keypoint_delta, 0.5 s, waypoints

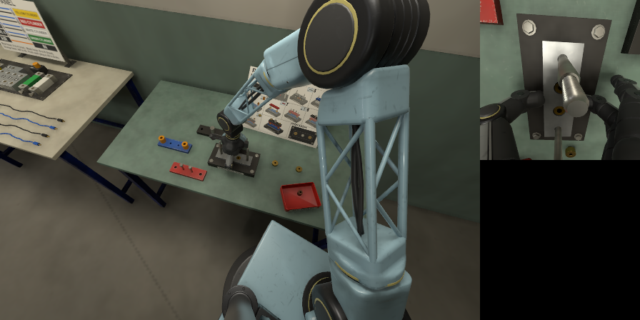R -28 787 480, 0 100 1, 29 -1 96, 45, tips 0 -35 158, 30 95 176, 0 33 160, -30 94 176. Camera 821, 0 86 51, 100 0 0

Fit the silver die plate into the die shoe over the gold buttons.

R501502500503501513496501488t500500501i500501500m500500501r500501500
